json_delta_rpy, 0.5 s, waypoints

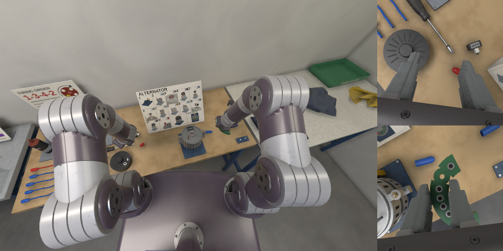R 430 -186 213, 37 -1 -93, -3 -100 0, 26. L 333 344 221, 28 48 -83, 86 -51 -1, 52. Base. Head 0 58. Camera 10 0 881, 53 0 -85, 0 -100 0

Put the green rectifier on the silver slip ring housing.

{"right": {"position": {"x": -17.1, "y": 58.0, "z": 4.2}, "rotation": {"roll": 0.2, "pitch": -2.1, "yaw": 32.7}, "grip": 0.01}, "left": {"position": {"x": -0.4, "y": 0.1, "z": 0.2}, "rotation": {"roll": -0.1, "pitch": 0.0, "yaw": 0.0}}, "base": {"forward": 0.1, "left": -0.1, "turn_left": 0.0}}
